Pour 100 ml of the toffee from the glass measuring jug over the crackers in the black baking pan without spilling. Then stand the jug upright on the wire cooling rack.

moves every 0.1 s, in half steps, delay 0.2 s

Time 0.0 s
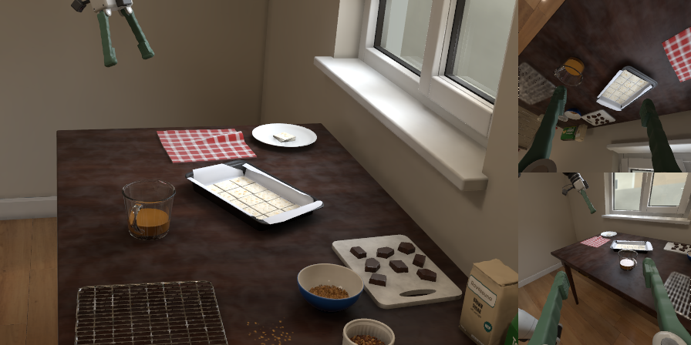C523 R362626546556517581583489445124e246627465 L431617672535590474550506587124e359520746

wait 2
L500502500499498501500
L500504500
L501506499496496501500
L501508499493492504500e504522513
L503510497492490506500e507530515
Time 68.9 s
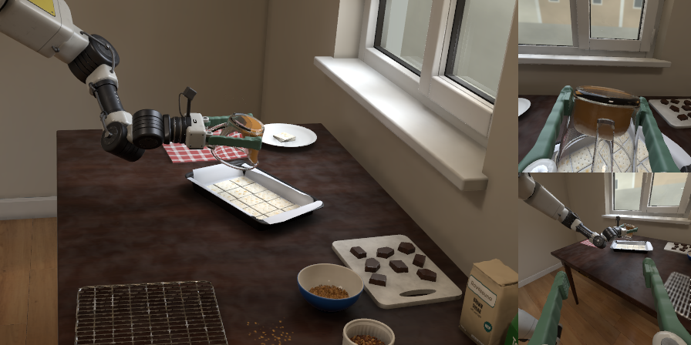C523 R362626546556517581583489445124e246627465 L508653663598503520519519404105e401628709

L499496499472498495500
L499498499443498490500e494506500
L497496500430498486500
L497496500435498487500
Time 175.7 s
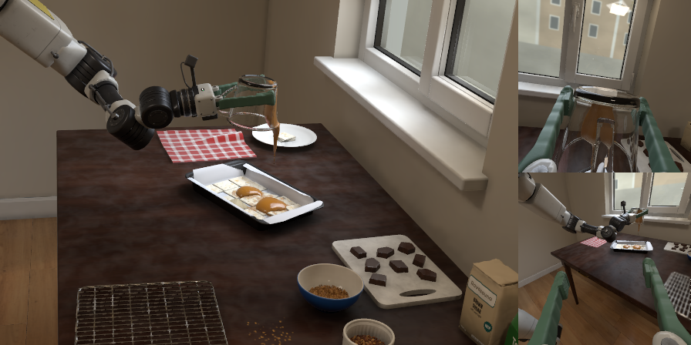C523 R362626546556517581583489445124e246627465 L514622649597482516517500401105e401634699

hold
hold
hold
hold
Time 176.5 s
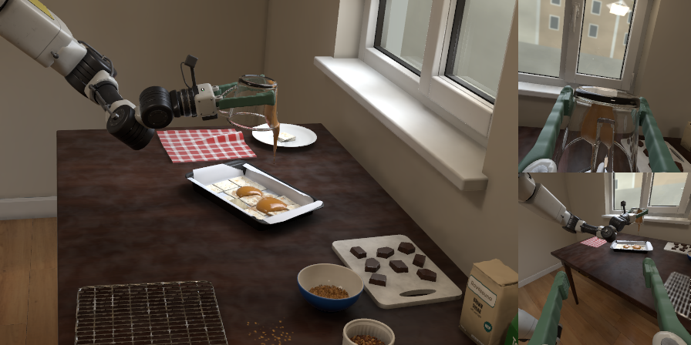C523 R362626546556517581583489445124e246627465 L514622649597482516517500401105e401634699

hold
hold
hold
hold
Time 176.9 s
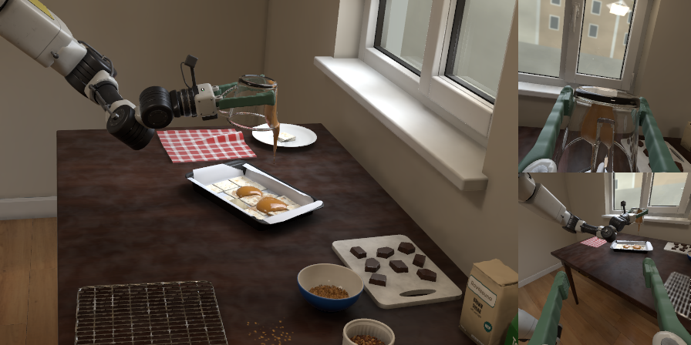C523 R362626546556517581583489445124e246627465 L514622649597482516517500401105e401634699

hold
hold
hold
hold
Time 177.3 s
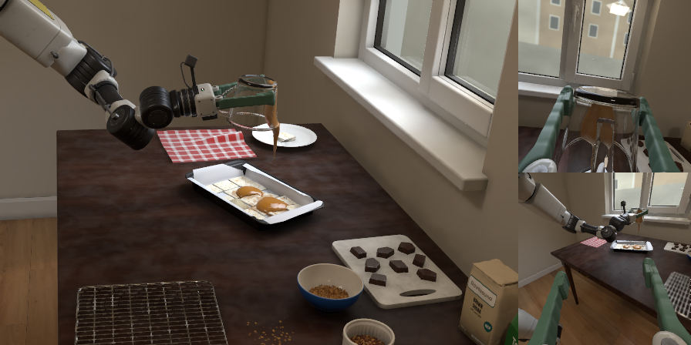C523 R362626546556517581583489445124e246627465 L514622649597482516517500401105e401634699

hold
hold
hold
hold
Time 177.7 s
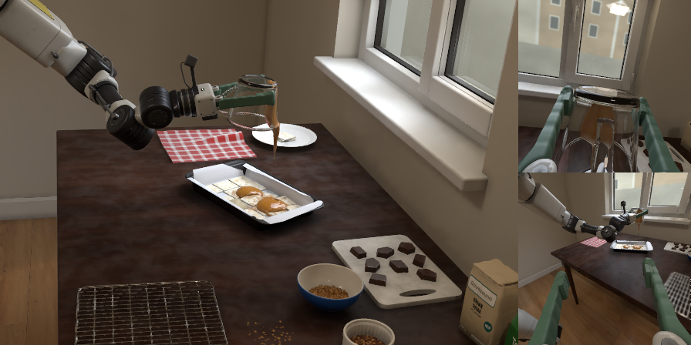C523 R362626546556517581583489445124e246627465 L514622649597482516517500401105e401634699

hold
hold
hold
hold
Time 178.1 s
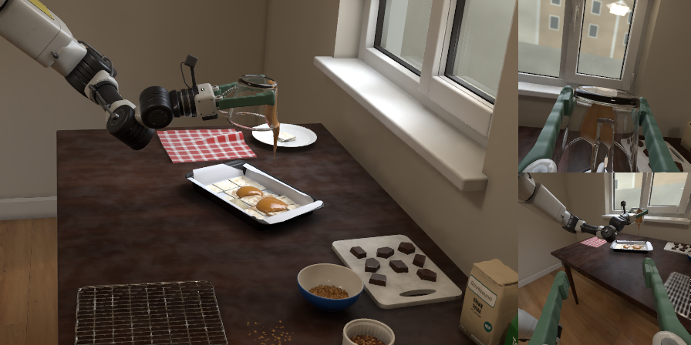C523 R362626546556517581583489445124e246627465 L514622649597482516517500401105e401634699

hold
hold
hold
hold
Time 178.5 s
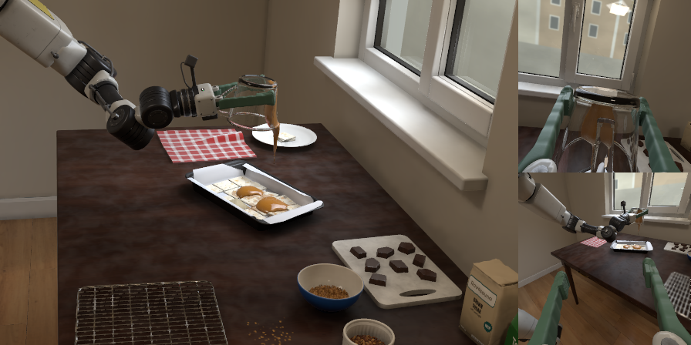C523 R362626546556517581583489445124e246627465 L514622649597482516517500401105e401634699

hold
hold
hold
hold
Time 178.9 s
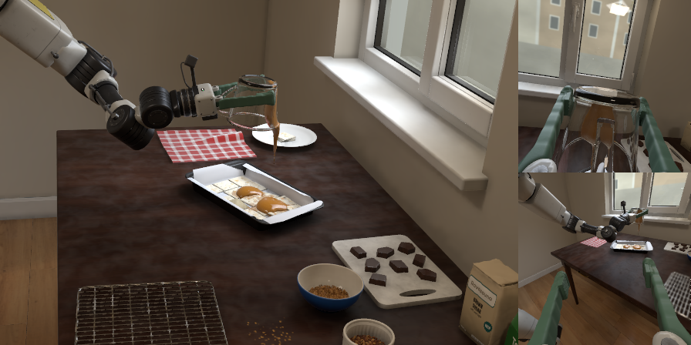C523 R362626546556517581583489445124e246627465 L514622649597482516517500401105e401634699

hold
hold
hold
hold
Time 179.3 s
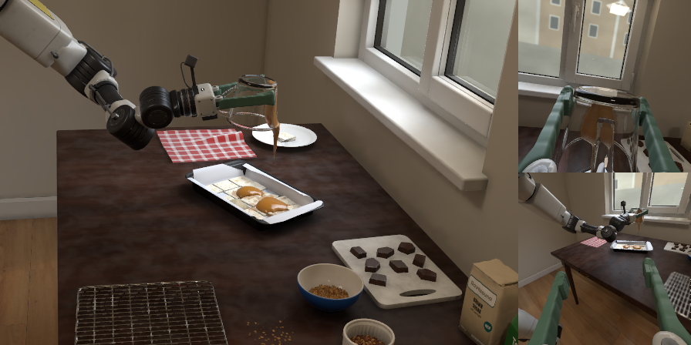C523 R362626546556517581583489445124e246627465 L514622649597482516517500401105e401634699

hold
hold
hold
hold
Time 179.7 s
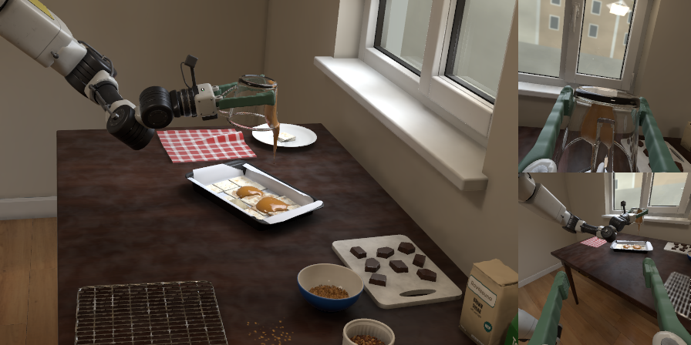C523 R362626546556517581583489445124e246627465 L514622649597482516517500401105e401634699

hold
hold
hold
hold
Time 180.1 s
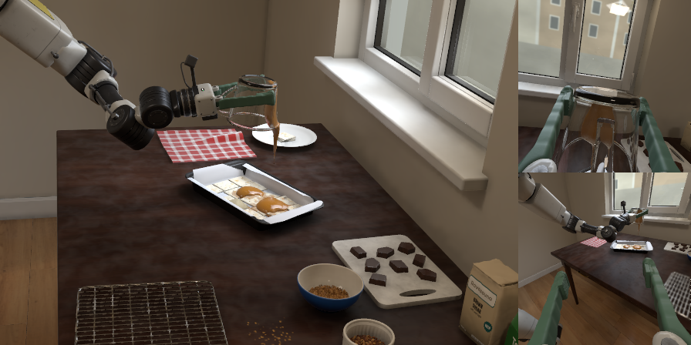C523 R362626546556517581583489445124e246627465 L514622649597482516517500401105e401634699

hold
hold
hold
hold
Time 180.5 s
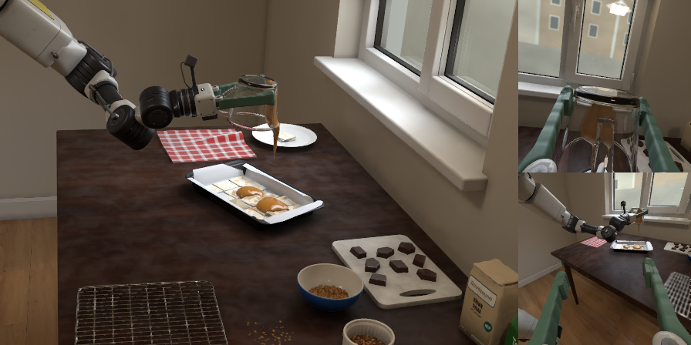C523 R362626546556517581583489445124e246627465 L514622649597482516517500401105e401634699

hold
hold
hold
hold
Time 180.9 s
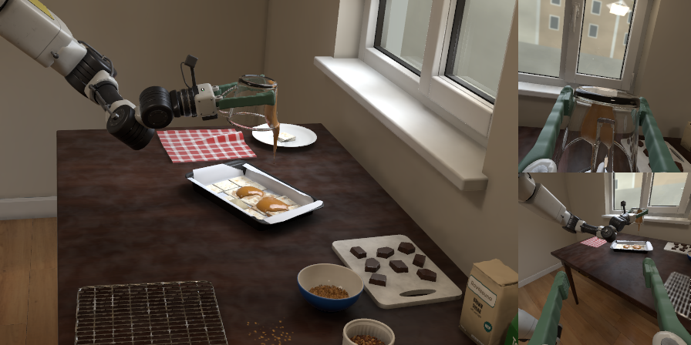C523 R362626546556517581583489445124e246627465 L514622649597482516517500401105e401634699

hold
hold
hold
hold
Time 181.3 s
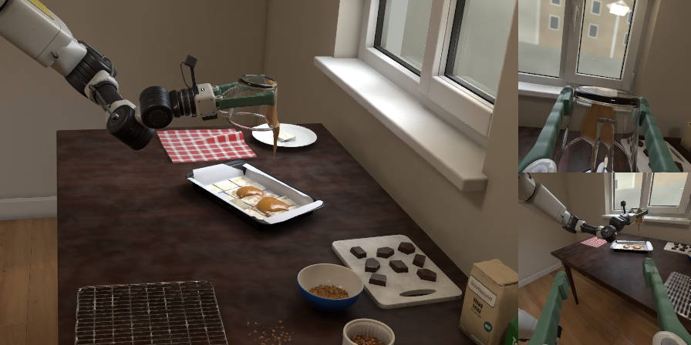C523 R362626546556517581583489445124e246627465 L514622649597482516517500401105e401634699

hold
hold
hold
hold
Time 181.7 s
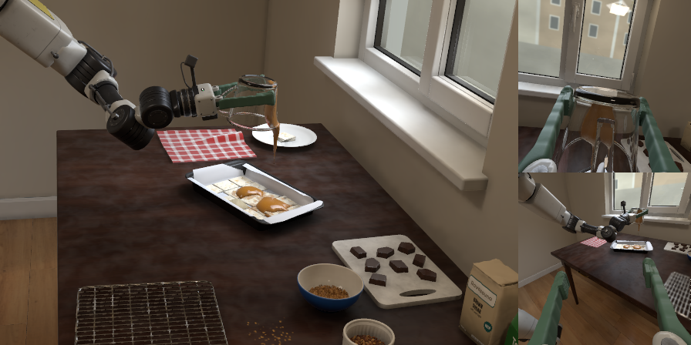C523 R362626546556517581583489445124e246627465 L514622649597482516517500401105e401634699

hold
hold
hold
hold
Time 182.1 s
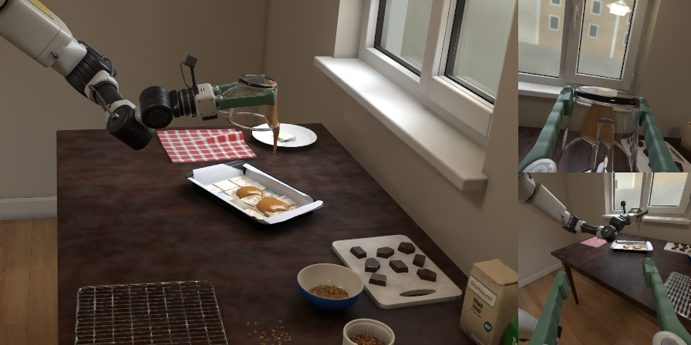C523 R362626546556517581583489445124e246627465 L514622649597482516517500401105e401634699

hold
hold
hold
hold
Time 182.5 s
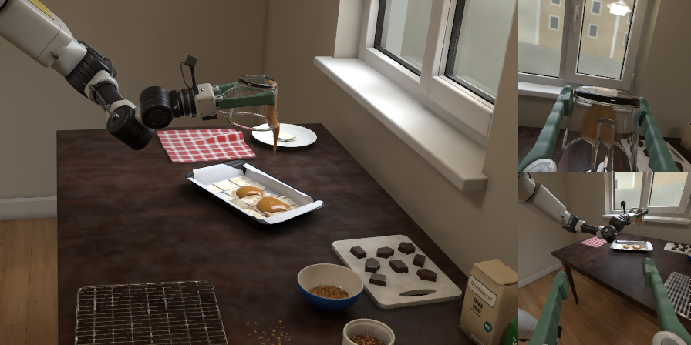C523 R362626546556517581583489445124e246627465 L514622649597482516517500401105e401634699

hold
hold
hold
hold
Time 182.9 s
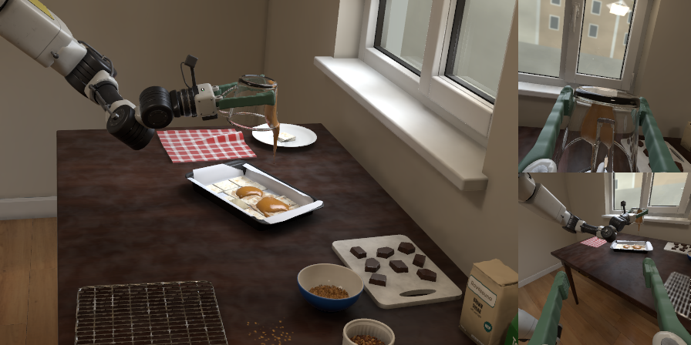C523 R362626546556517581583489445124e246627465 L514622649597482516517500401105e401634699

hold
hold
hold
L496486493511500494500e494508494
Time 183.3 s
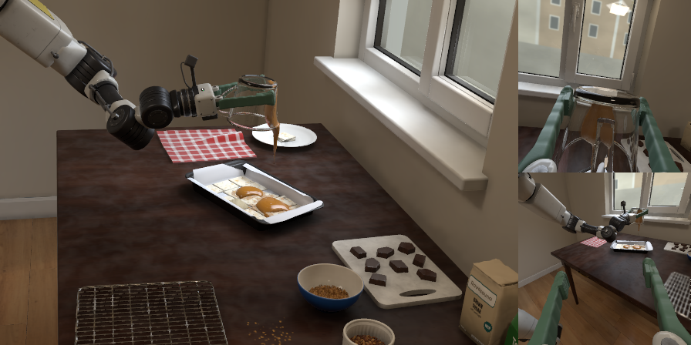C523 R362626546556517581583489445124e246627465 L514622649597482516517500401105e401634699

L490474485522500488500e487518487
L484466479532498484500e484524482
L483460475538494481500e484526476
L483462475541492478500e488522475
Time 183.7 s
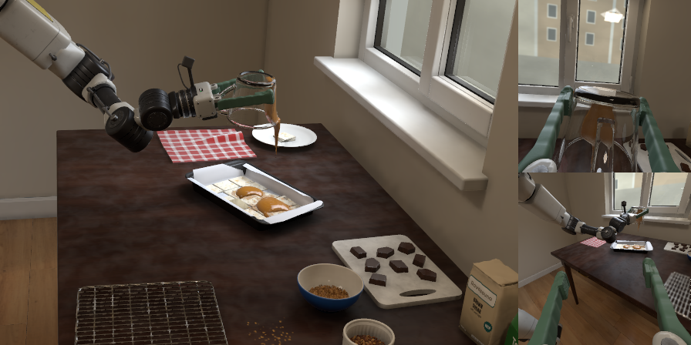C523 R362626546556517581583489445124e246627465 L512618647596475514517511402105e399636698

L485464475541490475500e491518475
L487466476539490477500e494514475
L488468478538488475500e504504476
L491468480538484475500e509500473
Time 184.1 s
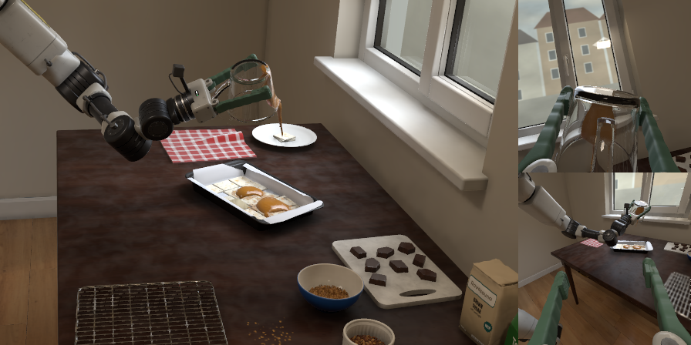C523 R362626546556517581583489445124e246627465 L509611642589455510528536411105e397641692

L495470479536482477500e505506466
L501476479536480480500e499512460
L504480482536476482500e505506460
L507482484535474484500
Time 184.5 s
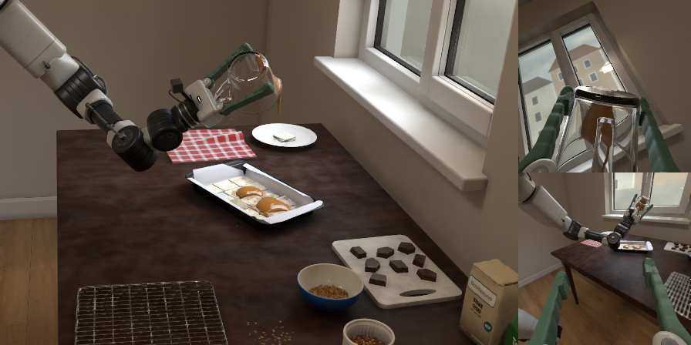C523 R362626546556517581583489445124e246627465 L508605637578438505546553429105e397642686

L511484486535472487500
L515488487534470491500e512494462
L520492488534468494500e511494463
L521496493534468497500e518488470
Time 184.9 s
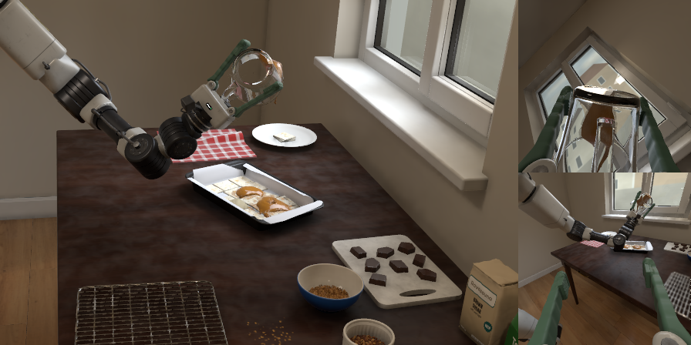C523 R362626546556517581583489445124e246627465 L510602634569428502565562456105e400642677

L523496497532468498500e519484477
L523498500534466499500e514490477
L523502500533466501500e510492479
L523504505533466501500e514488483
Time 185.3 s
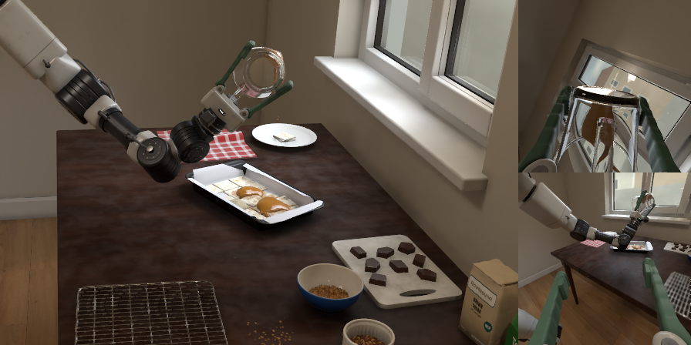C523 R362626546556517581583489445124e246627465 L514602632566425500575566491105e402640669

L524502507533466501500e517484486
L523500511533466501500
L523500514533466501500
L522500518533466501500
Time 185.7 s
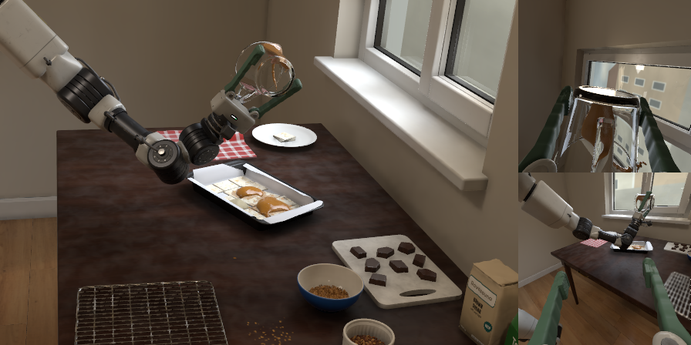C523 R362626546556517581583489445124e246627465 L519603633566425499573564522105e405637664

L522498521533466501500e513490493
L520498522533466501500e507492498
L517500525533466504500e506496508
L515506528533466507500e503502525
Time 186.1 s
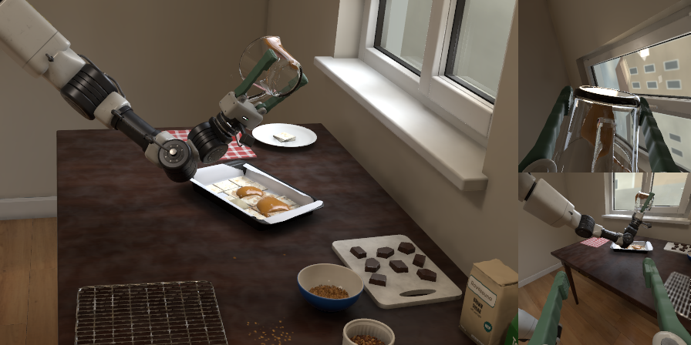C523 R362626546556517581583489445124e246627465 L524604638566425498561552559105e408634661

L512514531534468508500e504506542
L506522531533470512500e497510564
L502532530531470516500e489512581
L495544528533474521500e483510592
